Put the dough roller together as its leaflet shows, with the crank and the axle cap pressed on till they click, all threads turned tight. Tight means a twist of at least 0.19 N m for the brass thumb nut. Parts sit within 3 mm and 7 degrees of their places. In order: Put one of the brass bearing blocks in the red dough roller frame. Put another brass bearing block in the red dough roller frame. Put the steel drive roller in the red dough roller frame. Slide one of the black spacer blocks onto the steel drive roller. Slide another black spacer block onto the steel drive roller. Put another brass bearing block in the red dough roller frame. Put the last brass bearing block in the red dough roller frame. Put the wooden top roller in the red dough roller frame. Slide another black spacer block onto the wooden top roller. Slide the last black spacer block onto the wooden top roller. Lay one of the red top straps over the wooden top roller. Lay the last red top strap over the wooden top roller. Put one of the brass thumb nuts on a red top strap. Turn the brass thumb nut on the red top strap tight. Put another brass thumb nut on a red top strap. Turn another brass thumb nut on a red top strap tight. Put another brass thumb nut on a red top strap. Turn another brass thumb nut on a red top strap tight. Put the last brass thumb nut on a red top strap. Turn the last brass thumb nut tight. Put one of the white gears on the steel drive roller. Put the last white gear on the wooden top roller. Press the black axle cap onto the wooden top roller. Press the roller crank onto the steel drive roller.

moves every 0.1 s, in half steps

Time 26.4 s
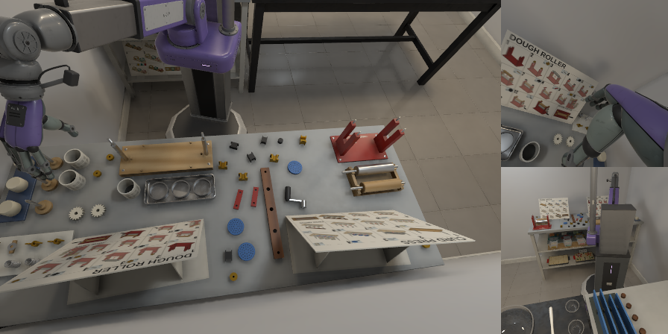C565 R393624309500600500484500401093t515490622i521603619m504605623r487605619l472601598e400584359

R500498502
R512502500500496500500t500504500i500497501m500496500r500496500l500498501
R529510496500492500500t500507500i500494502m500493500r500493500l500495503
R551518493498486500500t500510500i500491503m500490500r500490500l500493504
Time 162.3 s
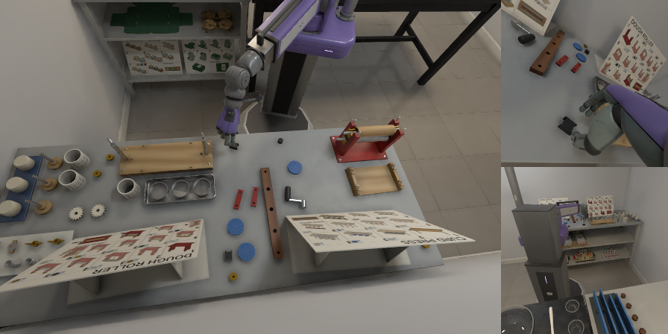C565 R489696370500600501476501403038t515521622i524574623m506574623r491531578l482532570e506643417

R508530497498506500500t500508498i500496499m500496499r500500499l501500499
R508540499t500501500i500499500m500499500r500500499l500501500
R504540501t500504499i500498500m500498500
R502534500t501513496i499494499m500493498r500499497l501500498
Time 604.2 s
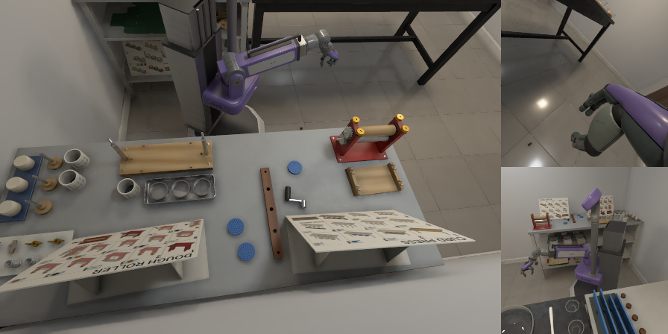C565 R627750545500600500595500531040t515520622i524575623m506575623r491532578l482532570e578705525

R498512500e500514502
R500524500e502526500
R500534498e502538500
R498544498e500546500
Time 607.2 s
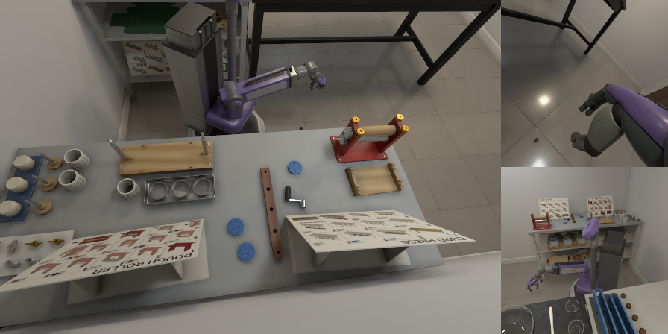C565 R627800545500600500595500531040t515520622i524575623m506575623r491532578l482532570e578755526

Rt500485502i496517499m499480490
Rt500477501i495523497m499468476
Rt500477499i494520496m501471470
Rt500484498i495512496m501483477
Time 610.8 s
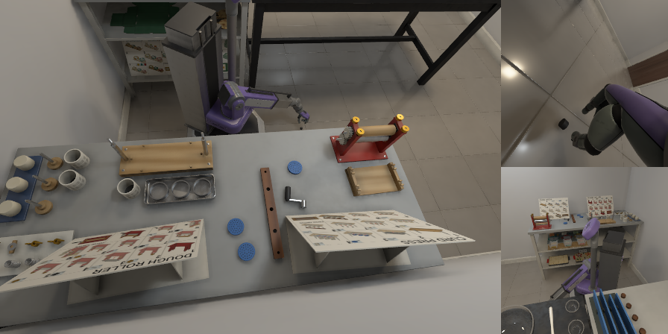C565 R633906550499596473600500498019t515521622i515574623m506536586r491532578l482532570e586844551

hold
hold
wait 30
R501498496 B500500502
R503498492 B500500504
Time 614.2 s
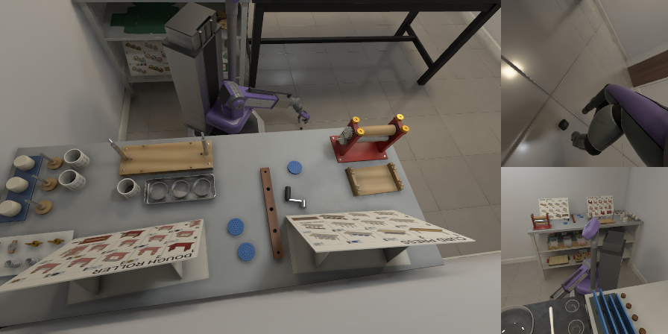C565 R633905551499596473600500498019t515521622i515574623m506536586r491532578l482532570e586844551

R504498488500502500500 B500500505
R504498482500504500500 B500500507
R507498479500504500500 B500500509
R507498475500504500500 B500500511
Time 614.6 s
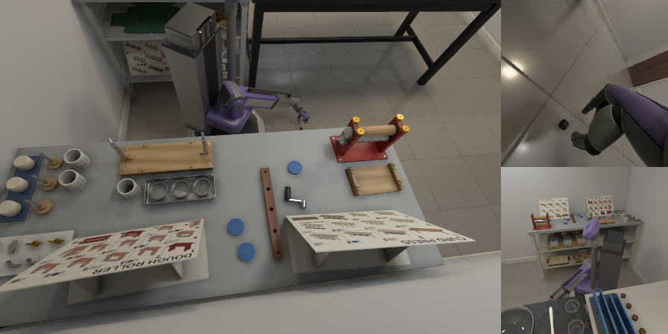C565 R633905550499596473600501498019t515521622i515574623m506536586r491532578l482532570e586843551

R508498473500506498500 B500500512
R509498467498506498500 B500500514
R511498463498506500500 B500500516
R511498461500506500500 B500500517
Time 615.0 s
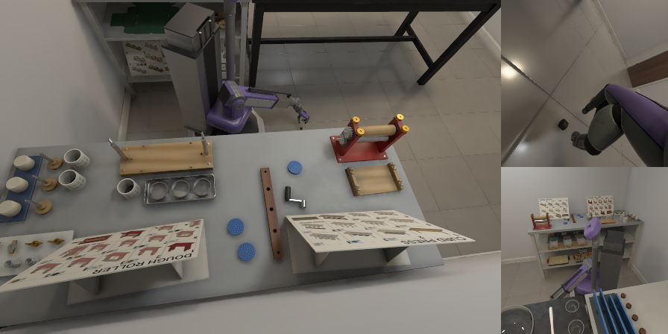C565 R633905550500596472600500499019t515521622i515574623m506536586r491532578l482532570e586844551

R514498457500508500500 B500500518
R514498456500510500500 B500500519
R514498454500510500500 B500500521
R515498450500508500500 B500500522
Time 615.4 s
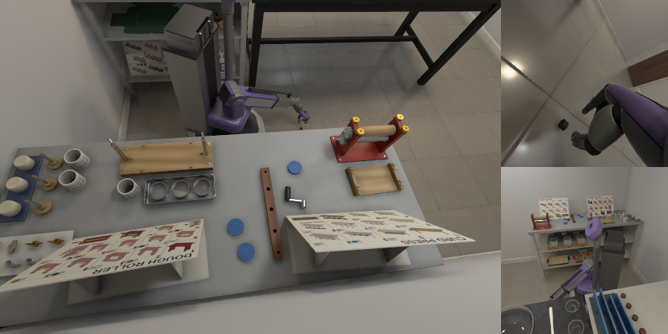C565 R633905550499596473600500498019t515521622i515574623m506536586r491532578l482532570e586843551

R515498448500508500500 B500500523
R515498446500510500500 B500500523
R515498446498510500500 B500500523
R516500444498510500500 B500500525
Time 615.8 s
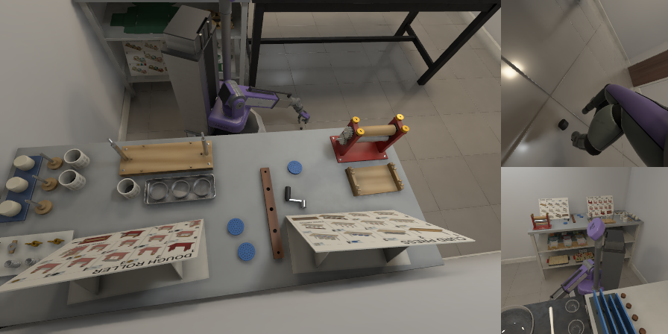C565 R633905550499596473600501498019t515521622i515574623m506536586r491532578l482532570e586843551

R516500444500510498500 B500500525
R516498444500510498500 B500500525
R516498444500510500500 B500500525
R515498446498510500500 B500500524
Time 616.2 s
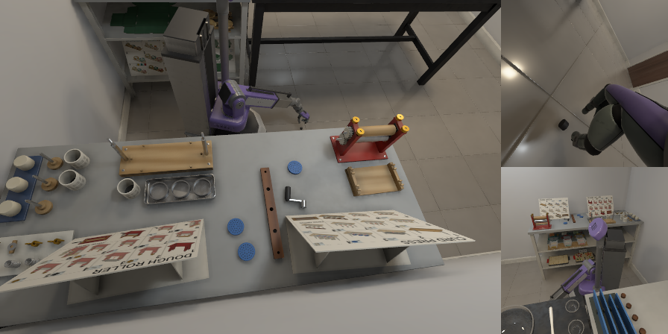C565 R633906550499596473600500499019t515521622i515574623m506536586r491532578l482532570e586843551

R517498446498510500500 B500500524
R518498444500510500500 B500500524
R515498446500510500500 B500500523
R513498449500510500500 B500500522
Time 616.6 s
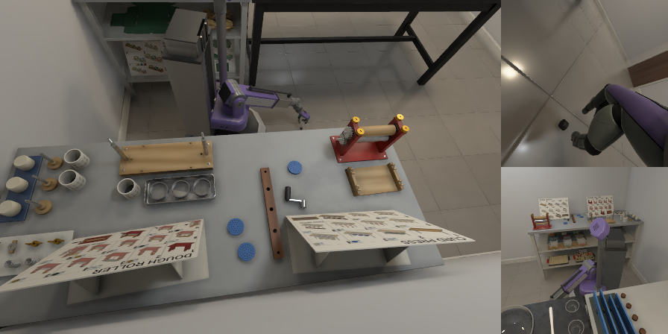C565 R633905550499596473600500498019t515521622i515574623m506536586r491532578l482532570e586843551

R515498452500510500500 B500500522
R514498456498508500500 B500500520
R514498456498508498500 B500500519
R512498459500506498500 B500500518
